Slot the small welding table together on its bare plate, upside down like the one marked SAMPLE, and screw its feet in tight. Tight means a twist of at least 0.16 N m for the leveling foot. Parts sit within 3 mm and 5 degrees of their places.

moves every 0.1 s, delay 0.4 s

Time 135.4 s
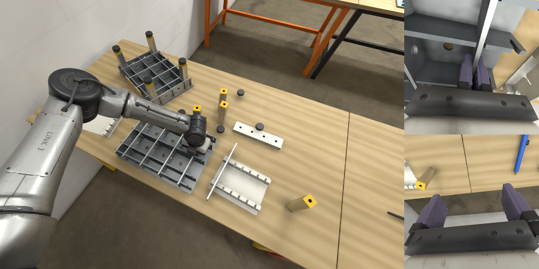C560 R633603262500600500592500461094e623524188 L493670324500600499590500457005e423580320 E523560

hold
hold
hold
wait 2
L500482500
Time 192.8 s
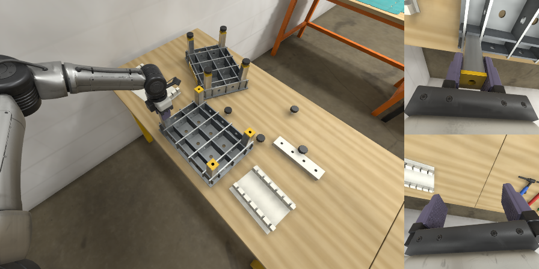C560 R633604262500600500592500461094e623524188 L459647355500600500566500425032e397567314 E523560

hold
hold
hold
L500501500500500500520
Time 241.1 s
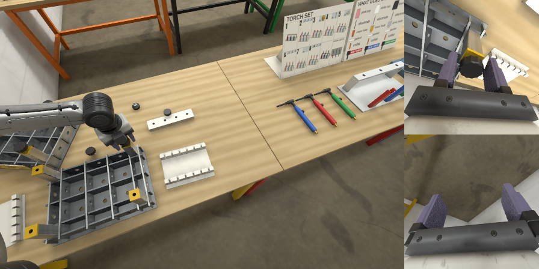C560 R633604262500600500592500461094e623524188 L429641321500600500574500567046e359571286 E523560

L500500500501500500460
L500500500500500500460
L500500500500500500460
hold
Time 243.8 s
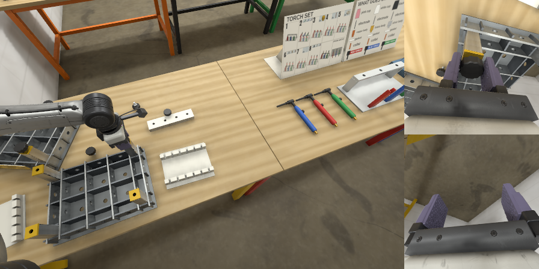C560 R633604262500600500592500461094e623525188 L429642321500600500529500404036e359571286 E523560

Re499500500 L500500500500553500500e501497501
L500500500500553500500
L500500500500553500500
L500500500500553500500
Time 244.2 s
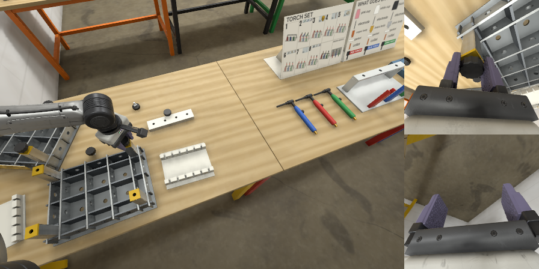C560 R633604262500600500592500461094e623525188 L429642321500600500452500412036e359571286 E523560

L500500500500554500500
L500500500500553500500e500498501
L500500499500550500500
L500500500500532500500
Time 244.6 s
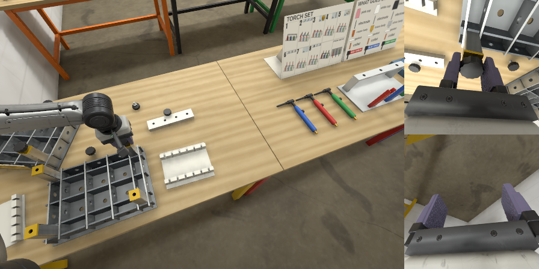C560 R633604262500600500592500461094e623524188 L429641321500600500404500472036e359570286 E523560

L500500500500513500500
hold
hold
L500500500500498500500
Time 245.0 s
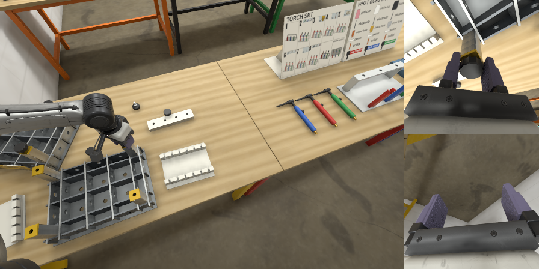C560 R633604262500600500592500461094e623524188 L429642321500600500409500542037e359570286 E523560

L500500500500495500519
hold
hold
hold
hold
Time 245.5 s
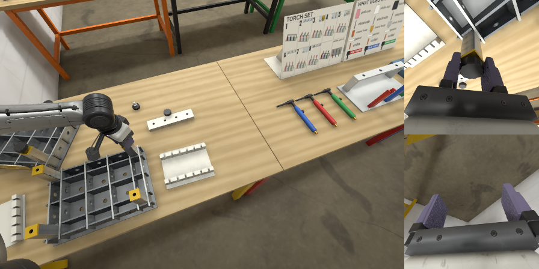C560 R633604262500600500592500461094e623524188 L429642321500600500411500545037e359570286 E523560

hold
hold
hold
L500483500
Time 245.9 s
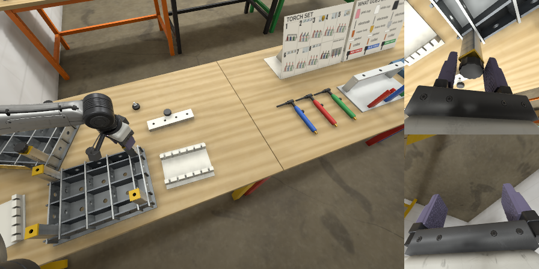C560 R633604262500600500592500461094e623524188 L429642321500600500409500542051e359570286 E523560

L501467501500499500500
L505462509500498500500
L510470518500498500500
L516492529500496500500e520490522
L520515537500495500500
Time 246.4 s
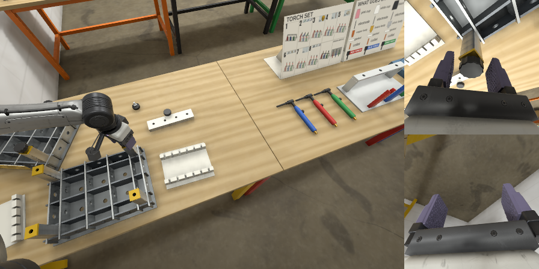C560 R633604262500600500592500461094e623524188 L429639321500600500409500542056e359570285 E523560

L521525541500494500500
L522528541500494500500
L522528541500494500500
L522528540500494500500
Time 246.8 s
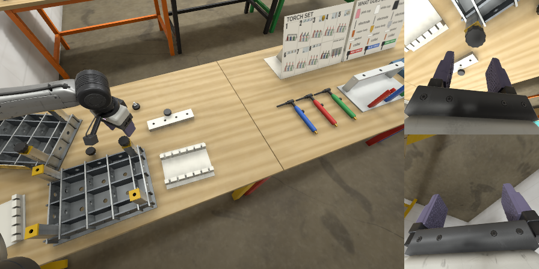C560 R633604262500600500592500461094e623524188 L433628328500600500408500539056e362566289 E523560

L521528540501494500500e539509525
L521529540501495500500
L521528540501495500500
L521527539501494500500
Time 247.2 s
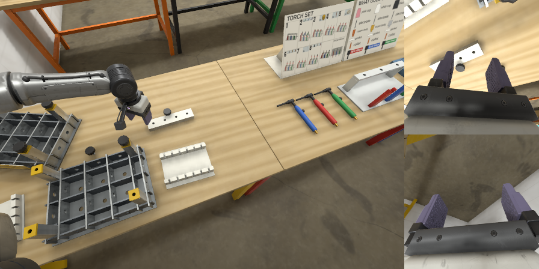C560 R633603262500600500592500461094e623524188 L442638346500600499405500530056e377567303 E523560

L517523533501495500500
L513518524501496499500
L507511513
hold
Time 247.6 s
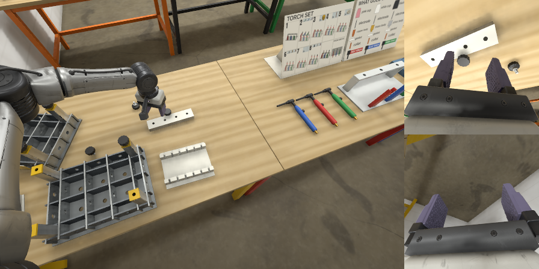C560 R633603262500600500592500461094e623524188 L451650363500600499403500522056e395572313 E523560

hold
hold
hold
L499515505e509507502
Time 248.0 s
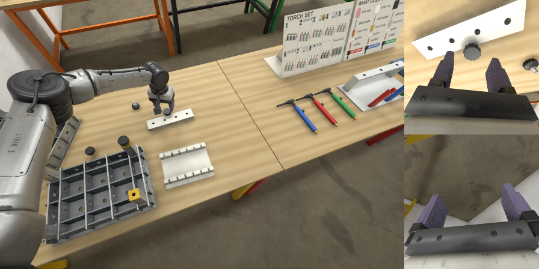C560 R633603262500600500592500461094e623524188 L457657374500600500401500517056e407579317 E523560

L498528509e517514503
L499528506e515516502
L500519502e509513501
L499513501
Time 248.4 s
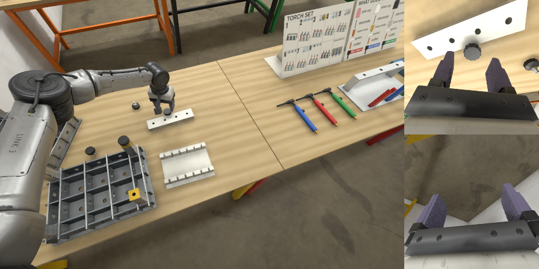C560 R633603262500600500592500461094e623524188 L457658374501600500401500517056e407579317 E523560

L499509500
L500506500
L501504500
L500502500
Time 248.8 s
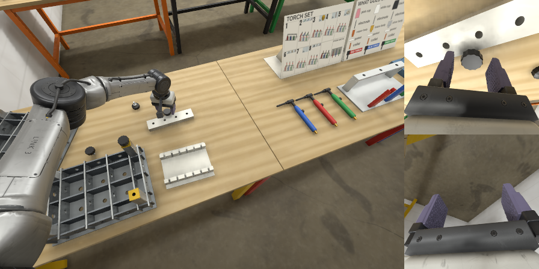C560 R633603262500600500592500461094e623524188 L457668376501600500401501517056e413585318 E523560

L500501500
L500500500500500500460
L500500500500500500460
L500500500500500500460
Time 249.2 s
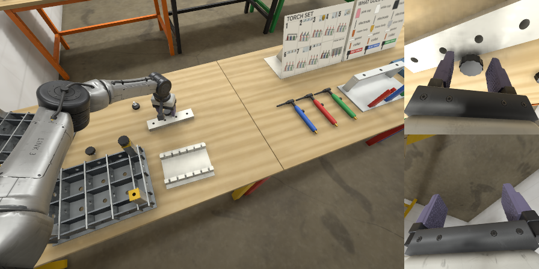C560 R633603262500600500592500461094e623524188 L457671376501600500401500517056e414587318 E523560

hold
L500500500500500500460
L500500500500500500462
hold
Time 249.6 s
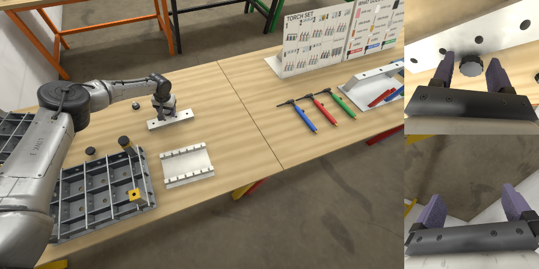C560 R633603262500600500592500461094e623524188 L456672376501600500401500517051e414587318 E523560

hold
hold
hold
L501500500
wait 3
L500480500
L500460500
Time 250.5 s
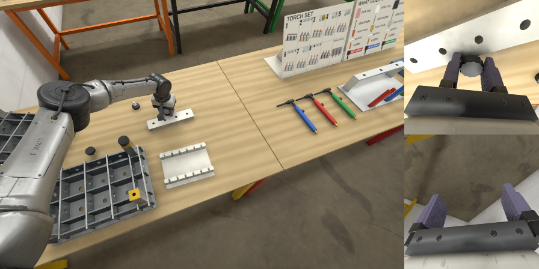C560 R633603262500600500592500461094e623524188 L457672376500600500401500517037e414587318 E523560

L499450502
L500452501e488473500
L501453500e491473500
L500453500499500501500e492473499
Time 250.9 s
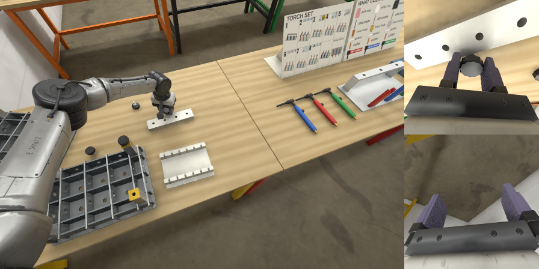C560 R633603262500600500592500461094e623524188 L457666376501600501401500517037e413586318 E523560

L500452500
L500453500
L500459500
L500467500
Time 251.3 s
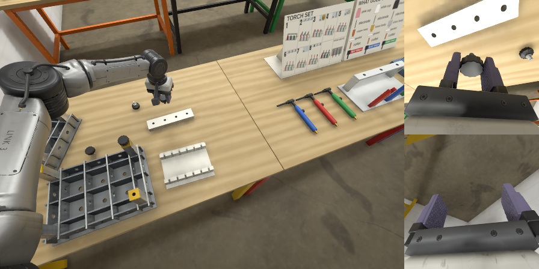C560 R633603262500600500592500461094e623524188 L457645377501600501401500517037e407573318 E523560

L500482500
L500494500
hold
hold
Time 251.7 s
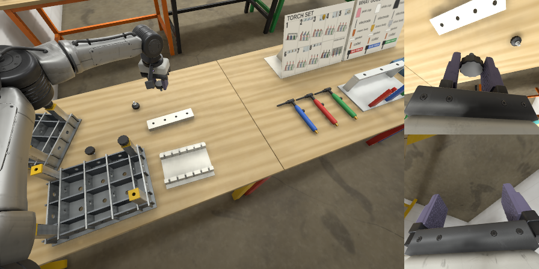C560 R633603262500600500592500461094e623524188 L457626377500600500401500517037e404564317 E523560

hold
B501500505
B501499515
B502497527
B503497537
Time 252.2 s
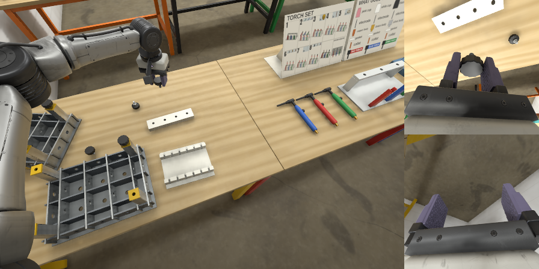C560 R633603262500600500592500461094e623524188 L457623377500600500401500517037e403562316 E523560

B504496546
B504495555
B504494563
B505493569
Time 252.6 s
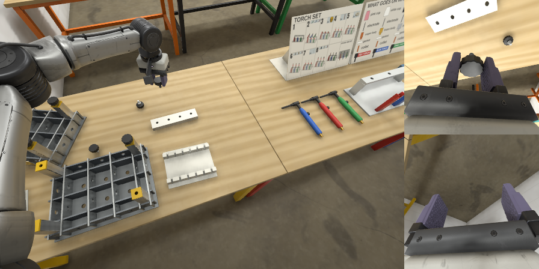C560 R633603262500600500592500461094e623524190 L457623377500600500401500517037e402562315 E523560

B505492574
B504492578
B504491580
B504491579
